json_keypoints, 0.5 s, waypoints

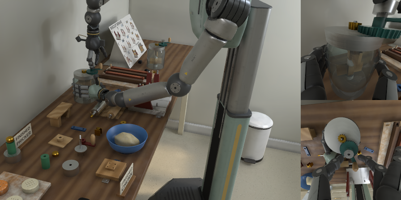R 582 -178 203, 0 -1 -100, -35 -94 1, 35, tips 0 -27 145, 23 103 129, 0 25 147, -23 102 129. L 627 -166 86, 61 -79 -9, -79 -61 1, 114, tips 0 68 146, 23 -63 147, 0 -64 147, -23 -64 147. Base. Camera 475 1311 792, -11 -88 -47, -99 10 6
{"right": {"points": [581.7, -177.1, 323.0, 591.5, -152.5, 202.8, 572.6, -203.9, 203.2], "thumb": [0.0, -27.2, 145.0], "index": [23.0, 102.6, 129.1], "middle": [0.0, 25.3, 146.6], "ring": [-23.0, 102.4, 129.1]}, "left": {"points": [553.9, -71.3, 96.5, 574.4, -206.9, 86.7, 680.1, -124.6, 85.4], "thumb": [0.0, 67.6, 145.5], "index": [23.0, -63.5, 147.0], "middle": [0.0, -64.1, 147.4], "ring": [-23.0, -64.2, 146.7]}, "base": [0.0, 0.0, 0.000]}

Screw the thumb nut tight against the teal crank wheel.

{"right": {"points": [546.8, -187.0, 326.6, 552.5, -161.1, 206.4, 540.8, -214.5, 206.7], "thumb": [0.0, -27.1, 145.0], "index": [23.0, 103.1, 129.4], "middle": [0.0, 25.1, 146.6], "ring": [-23.0, 102.1, 129.4]}, "left": {"points": [553.5, -71.5, 96.7, 579.8, -202.5, 86.8, 674.0, -129.2, 85.5], "thumb": [0.0, 40.6, 148.5], "index": [23.0, -51.5, 149.0], "middle": [0.0, -53.1, 149.4], "ring": [-23.0, -53.3, 148.7]}, "base": [-0.1, 0.1, 0.000]}
